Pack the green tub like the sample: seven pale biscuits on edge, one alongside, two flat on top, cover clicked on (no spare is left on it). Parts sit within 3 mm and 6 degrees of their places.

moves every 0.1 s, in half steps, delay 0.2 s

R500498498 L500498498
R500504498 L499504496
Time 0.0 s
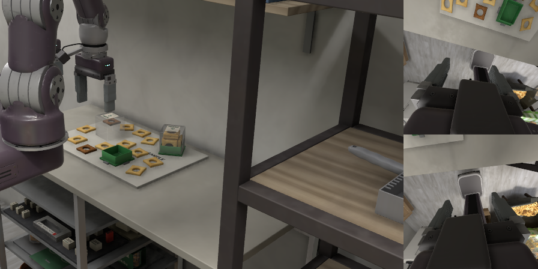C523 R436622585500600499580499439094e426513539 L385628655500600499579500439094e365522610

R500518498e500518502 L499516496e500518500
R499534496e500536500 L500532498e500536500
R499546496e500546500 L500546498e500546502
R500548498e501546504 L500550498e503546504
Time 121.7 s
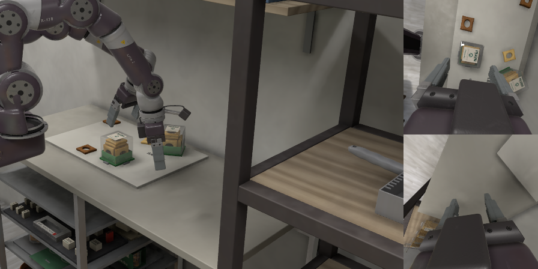C523 R477666595514599502488500599063e428556574 L443658657467590529566500575094e400577632

L498498498
hold
hold
hold
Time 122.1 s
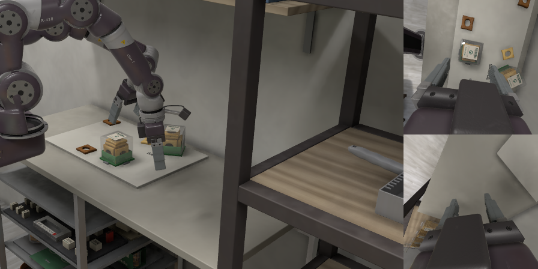C523 R477666595514599502488500599063e428556574 L444656656467590529566500575094e400577631

hold
hold
hold
hold
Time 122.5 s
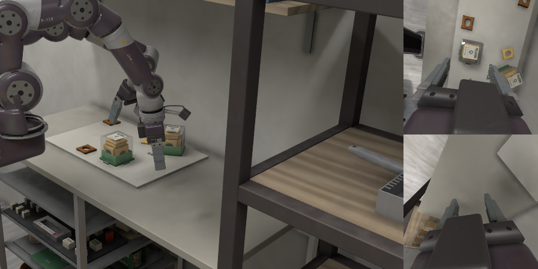C523 R477666595514599502488500599063e428556574 L444656656467590529566500575094e400578631

hold
hold
hold
hold
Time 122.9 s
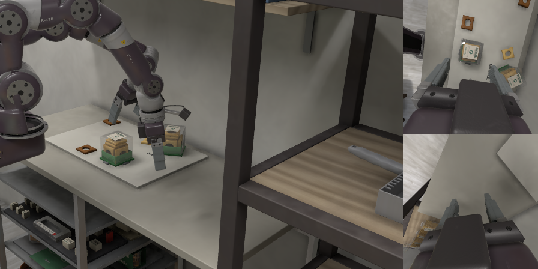C523 R477666595514599502488500599063e428556574 L444656656467590529566500575094e400578631

done
